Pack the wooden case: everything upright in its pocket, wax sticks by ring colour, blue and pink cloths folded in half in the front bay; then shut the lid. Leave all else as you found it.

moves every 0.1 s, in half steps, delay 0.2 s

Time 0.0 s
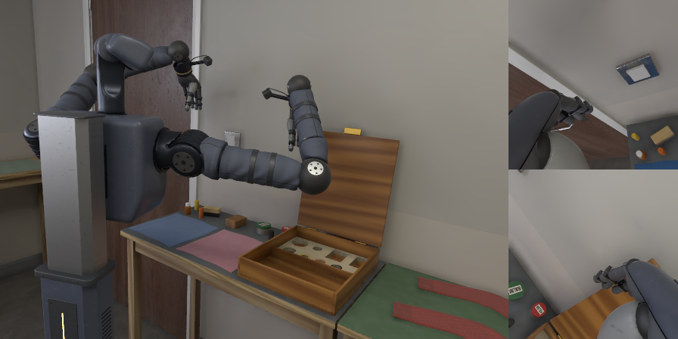C513 R534549565500600500523500597096t515488623i521606624m504606625r487607622l472604602e539557486 L441525611500600500477500403096t515512623i521394624m504394625r487393622l472396602e358502591

hold
L494500496500502500500
R497502499499504498500 L483498492500508500500e476494499
R495506498497506497500 L468498485500514500500e452488494
R490508498497508497500 L453498476499520498500e436494497
R488510497496510495500 L442496470499524498500
R487510495493512494500 L435496469499528498500
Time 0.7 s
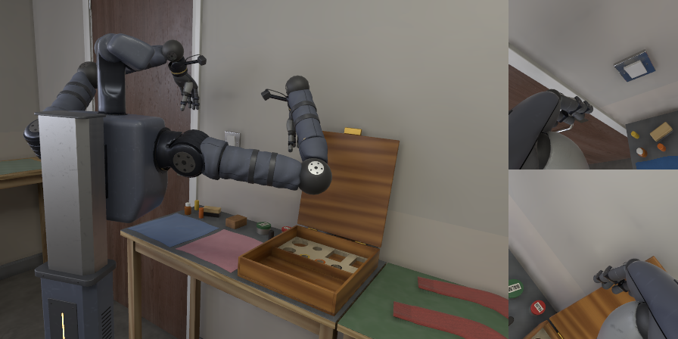C513 R533550564501600498527501596096t515488623i521606624m504606625r487607622l472604602e539556486 L435525608500600500467500406096t515512623i521394624m504394625r487393622l472396602e349500591

R487514495493514494500 L434498467499530498500
R488516497493516494500 L434498467500530500500
R487518495493518494500 L433496465500532500500
R486516493492518492500 L433496465499532498500
R487516495492516492500 L431496466499530498500
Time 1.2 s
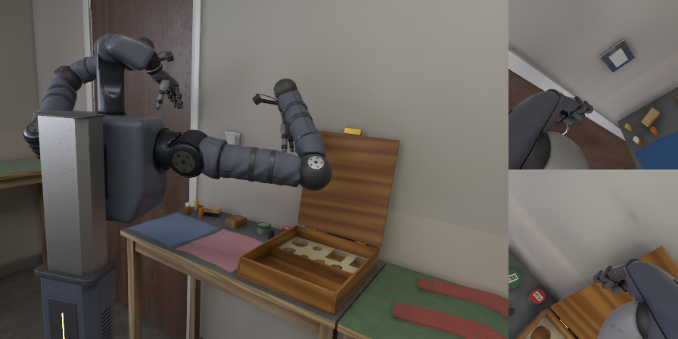C513 R530554563506599492541505591096t515488623i521606624m504606625r487607622l472604602e539552484 L417524599502600500442501419096t515512623i521394624m504394625r487393622l472396602e327506592

R485516495493516494500 L431496466500530500500
R485516495493518494500 L434498467498530501500
R487516495492518492500 L436498466497530499500
R487518495491516493500 L434496467499530498500
R487516495491516495500 L431496466499530498500
